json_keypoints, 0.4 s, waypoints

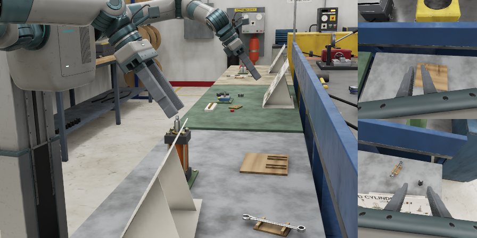R 594 -337 366, 55 9 -83, 16 -99 0, 56. L 629 441 334, 54 20 -82, 34 -94 0, 20. Base. Camera 937 -1200 561, -35 91 -23, 94 35 -3
{"right": {"points": [527.4, -347.3, 465.2, 587.8, -299.4, 365.8, 599.8, -374.2, 365.9]}, "left": {"points": [564.1, 417.1, 431.6, 636.0, 422.0, 333.6, 622.3, 459.7, 333.6]}, "base": [0.0, 0.0, 0.000]}

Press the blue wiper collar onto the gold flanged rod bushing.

{"right": {"points": [508.0, -460.5, 448.3, 567.0, -412.9, 347.8, 579.0, -487.7, 348.0]}, "left": {"points": [564.1, 416.7, 431.8, 636.1, 421.7, 333.8, 622.3, 459.4, 333.8]}, "base": [0.0, 0.1, 0.000]}
